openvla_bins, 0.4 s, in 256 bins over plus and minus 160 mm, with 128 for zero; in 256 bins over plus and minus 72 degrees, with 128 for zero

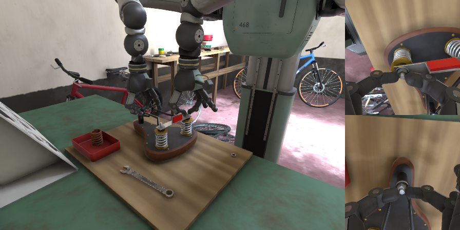R -115 -9 722, 0 92 40, 55 -33 77, 7, tips 0 -14 129, 23 82 143, 0 11 130, -23 82 143. L 45 -2 634, -1 91 41, -86 20 -46, 8, tips 0 13 129, 23 -98 134, 0 -12 130, -23 -94 135. Base. Camera 368, 0 -92 -40

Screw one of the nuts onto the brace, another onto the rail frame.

128 128 128 128 166 144 0 128 130 127 128 126 129 128 126 126 128 126 129 128 128 128 128 188 155 0 128 126 127 128 131 130 128 130 127 128 131 130 128 128 128
